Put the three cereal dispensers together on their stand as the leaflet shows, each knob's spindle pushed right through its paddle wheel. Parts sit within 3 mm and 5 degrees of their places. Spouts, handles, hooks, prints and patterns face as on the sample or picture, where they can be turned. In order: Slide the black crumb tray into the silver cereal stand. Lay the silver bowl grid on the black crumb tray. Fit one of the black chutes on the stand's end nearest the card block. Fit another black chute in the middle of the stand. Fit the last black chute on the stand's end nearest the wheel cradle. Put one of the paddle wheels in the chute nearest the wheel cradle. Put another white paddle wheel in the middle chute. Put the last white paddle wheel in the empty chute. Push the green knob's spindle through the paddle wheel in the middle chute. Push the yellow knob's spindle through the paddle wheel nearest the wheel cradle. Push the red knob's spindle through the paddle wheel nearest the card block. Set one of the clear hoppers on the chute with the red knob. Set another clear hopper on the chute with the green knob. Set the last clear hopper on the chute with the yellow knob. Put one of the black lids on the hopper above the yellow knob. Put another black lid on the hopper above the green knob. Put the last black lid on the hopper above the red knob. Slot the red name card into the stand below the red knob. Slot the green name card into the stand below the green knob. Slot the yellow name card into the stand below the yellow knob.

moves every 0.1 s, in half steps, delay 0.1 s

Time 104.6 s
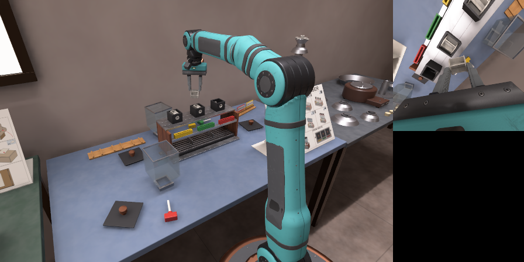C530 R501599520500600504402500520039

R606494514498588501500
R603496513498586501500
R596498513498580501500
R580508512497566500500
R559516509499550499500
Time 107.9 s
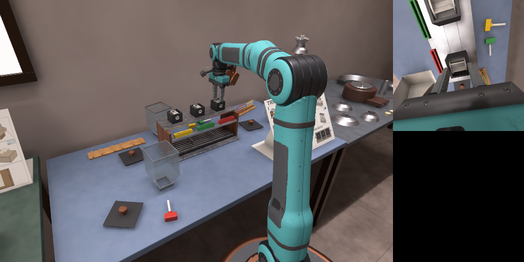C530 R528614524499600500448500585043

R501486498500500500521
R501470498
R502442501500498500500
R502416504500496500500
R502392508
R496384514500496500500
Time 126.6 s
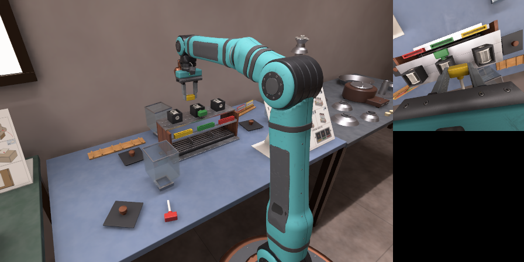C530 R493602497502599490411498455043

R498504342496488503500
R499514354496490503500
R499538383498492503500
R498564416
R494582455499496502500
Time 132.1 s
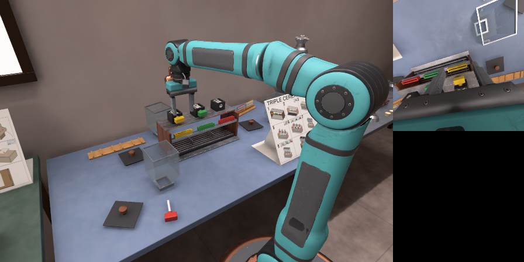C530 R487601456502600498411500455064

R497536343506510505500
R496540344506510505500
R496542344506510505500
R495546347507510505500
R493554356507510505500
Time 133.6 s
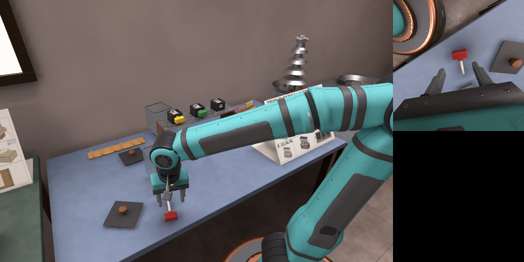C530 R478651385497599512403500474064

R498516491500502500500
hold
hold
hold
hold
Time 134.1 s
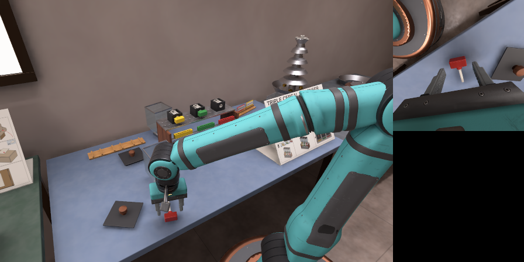C530 R477656383497599512403500476064

hold
hold
R502498500
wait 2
R502506500
R502518500
R502532499500502500500
R500542498
R500540498
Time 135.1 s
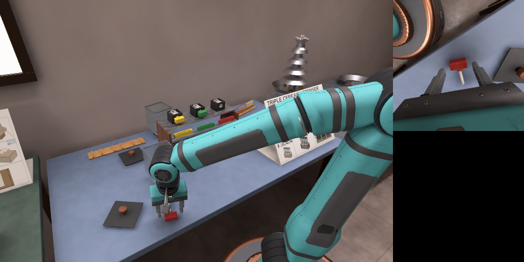C530 R477659383497599512403500476064

R502530499
R502516499
hold
hold
hold
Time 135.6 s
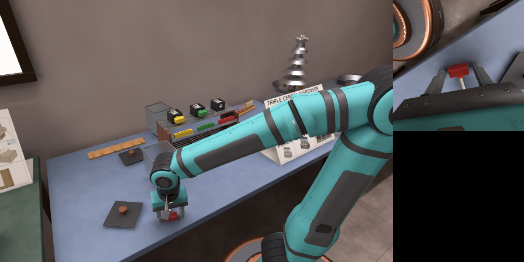C530 R477665383497599512403500477064

R500498500500500502460
R500498500500500502460
R502498500500500500460
R502498500500500500490
R502498499500500500490
R500498498500500500490
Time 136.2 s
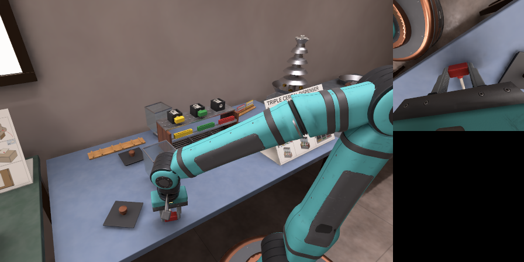C530 R477665383497599512403500477043

hold
R502490500
R502478500
R502452500
R505430503
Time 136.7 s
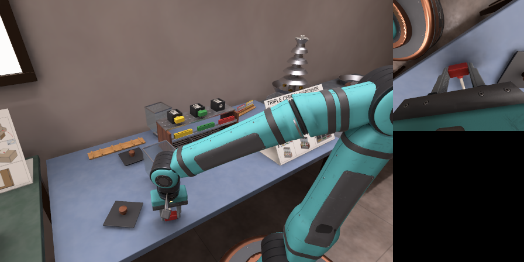C530 R477663383497599512403500477043

R519416515500498500500
R540416530500494500500
R565434553500488500500
R589456572500484498500
R605478587502482499500
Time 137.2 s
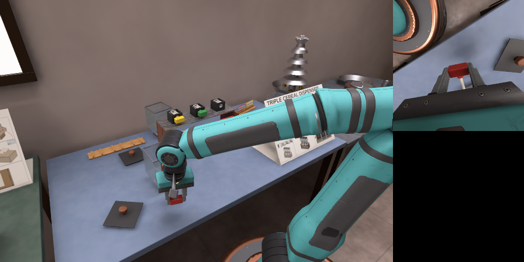C530 R484648388496599511404500473043

R612490592503482497500
R611496591503482499500
R605498586503482497500
R602500585503484497500
R598500582503484497500
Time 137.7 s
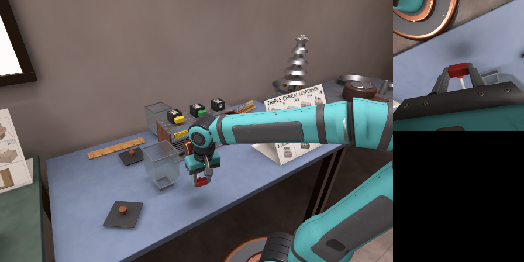C530 R506646407496599511408500460043

R597500581503484497500
R593496584501484498500
R587492591502486496500
R579482603502488496500
R567472618
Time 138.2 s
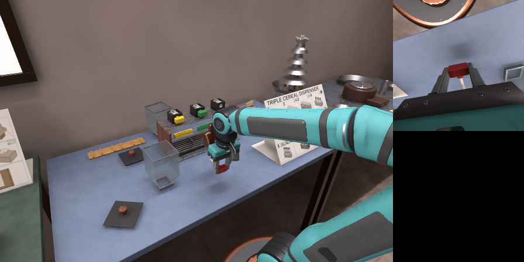C530 R525645425495599511413501450043

R558460631503494499500
R546452642
R539446648
R534444650501500498500
R534442650
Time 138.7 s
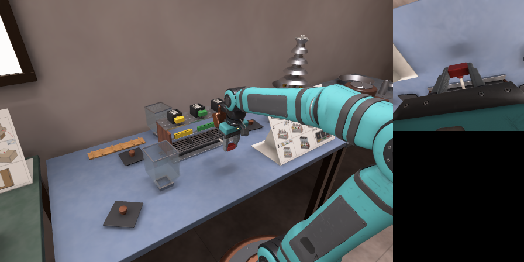C530 R536636452495599511415501447043

R534442650
R532442649
R529446647
R524452640
R515464620
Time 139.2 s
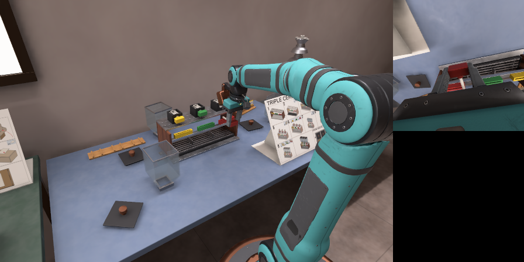C530 R542625483495599511415502447043

R506476597
R496488563
R493496538
hold
hold
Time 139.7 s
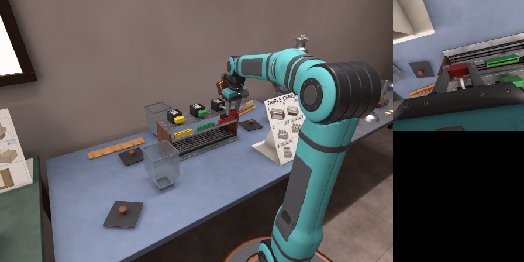C530 R543621500496599511415502448043

R498498499
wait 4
R499496494
hold
hold
hold
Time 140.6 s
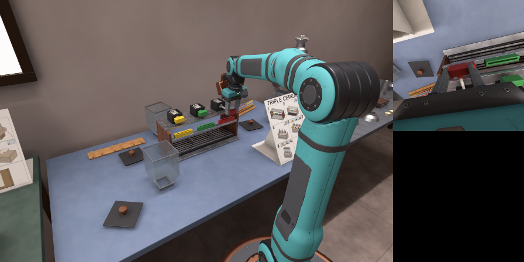C530 R542621500496599511415502448043

R499498502
R497498505
R493500512
R488498519501498498500
R483498527
R478496536
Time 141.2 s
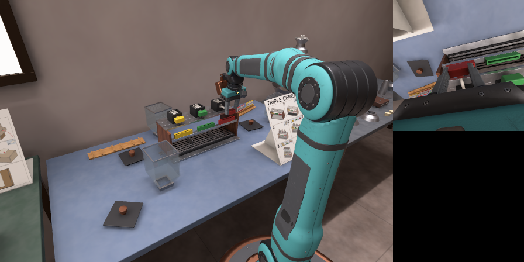C530 R542622502496599511415502447043

R475498541500500500500
R472498544
R473498542
R474498538
R479498529
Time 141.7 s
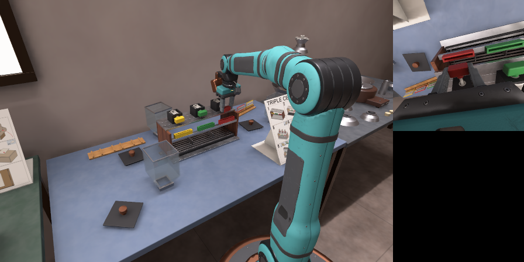C530 R536621510496599511415503447043

R486498519
hold
R499498502
R501498498499500502500
R500498496
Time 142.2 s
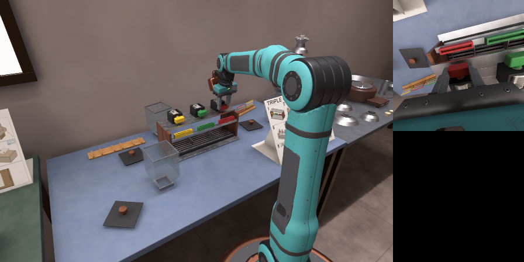C530 R534621515496599511415503447043

R500498496500500504500
R500498496500500504500
hold
hold
hold
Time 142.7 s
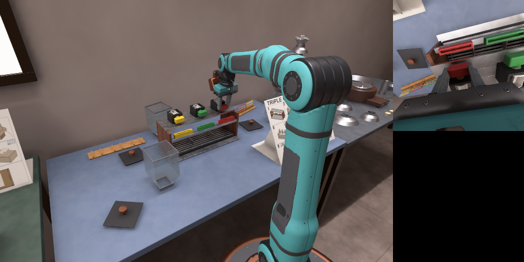C530 R534621514494599510415500447043

R502498497500500500515
hold
hold
R499498497
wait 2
R499488497500500500540
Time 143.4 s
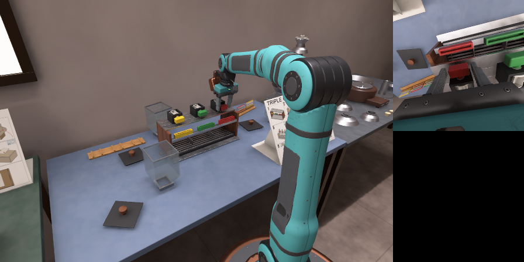C530 R534622514494599510415500447058

R501476498500500500540
R503454499500500500540
R511438502
R529434511498498499500
R552440523
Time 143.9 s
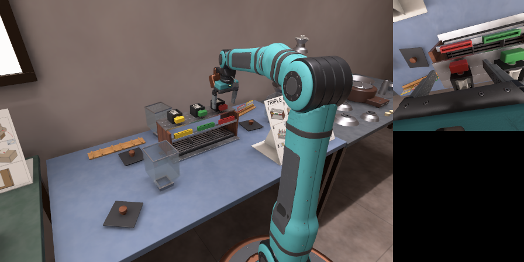C530 R534616515494599510415500447110

R581464539497494498500
R604484552497494498500
R623502560497492498500
R630512565498492496500
R635516565496492495500
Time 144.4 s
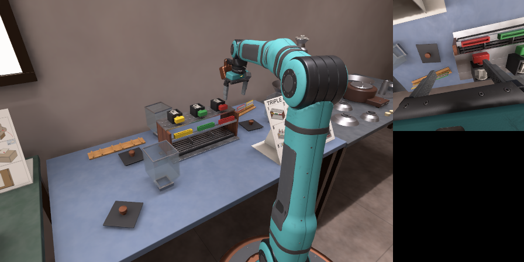C530 R551609523494600507417499444110

R635518565496490495500
R636518565496492495500
R636518565496490495500
R636516565496492495500
R635518567496492495500
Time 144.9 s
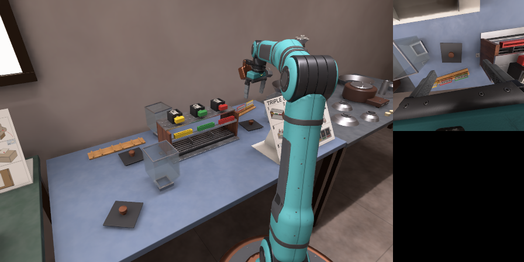C530 R579613537496600504421500439110

R636518567495492496500
R633518565497492497500
R626516561498492496500
R612514554498492496500
R585508540498494496500
